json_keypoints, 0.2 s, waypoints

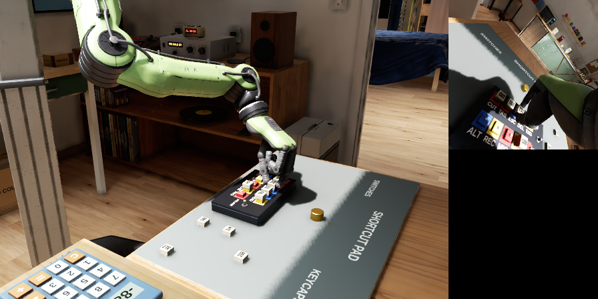R 348 -516 59, -19 -13 -97, 49 -87 2, 6, tips 15 31 124, 15 61 125, 6 44 68, -10 41 60. Base. Camera -91 -1170 445, 41 83 -37, 90 -44 0
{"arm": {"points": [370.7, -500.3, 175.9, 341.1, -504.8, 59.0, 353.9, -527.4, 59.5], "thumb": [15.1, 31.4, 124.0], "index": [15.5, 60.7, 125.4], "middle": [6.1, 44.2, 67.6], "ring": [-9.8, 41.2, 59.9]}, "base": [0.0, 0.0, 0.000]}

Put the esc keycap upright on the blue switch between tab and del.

{"arm": {"points": [370.7, -500.6, 175.6, 342.5, -507.7, 58.8, 352.4, -525.1, 59.2], "thumb": [15.7, 36.5, 122.9], "index": [16.1, 55.7, 124.1], "middle": [6.0, 44.1, 67.2], "ring": [-9.8, 41.2, 60.0]}}
